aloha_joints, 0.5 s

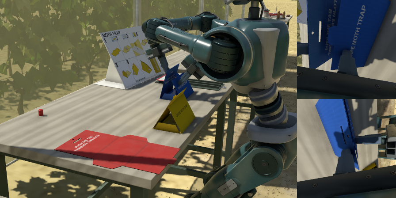R joints 98 23 -97 82 -63 103 -37, 427 -99 125, -42 -5 -91, -90 -12 42, 0. L joints 99 -14 -104 105 65 -95 38, 359 -111 77, 61 8 -79, -78 -11 -61, 0. Torso joints 312. Base. Camera -351 1338 503, 49 -81 -30, -85 -52 2
[1.736, -0.242, -1.812, 1.828, 1.129, -1.660, 0.669, 0.00, 1.708, 0.404, -1.691, 1.432, -1.091, 1.796, -0.653, 0.00, 0.312, 0.000, 0.000, 0.000]

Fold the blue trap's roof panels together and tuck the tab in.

[1.726, -0.251, -1.821, 1.809, 1.126, -1.661, 0.678, 0.00, 1.690, 0.454, -1.697, 1.538, -1.106, 1.762, -0.624, 0.00, 0.312, 0.000, 0.000, 0.000]
